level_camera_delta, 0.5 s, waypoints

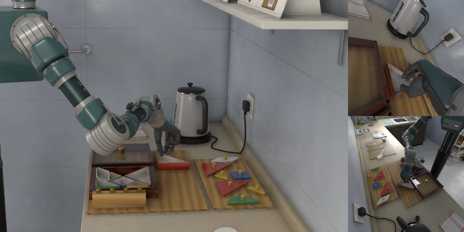R -23 672 1904, 1 100 1, 63 -1 77, 14, tips 15 33 124, 24 62 125, 6 62 125, -10 41 66, -22 40 59. Base. Camera 744, 0 27 96, 100 -2 0

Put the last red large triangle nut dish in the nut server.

R532513533500500501501t500501500i500500499m500500499r500500500l500500500 B500500500
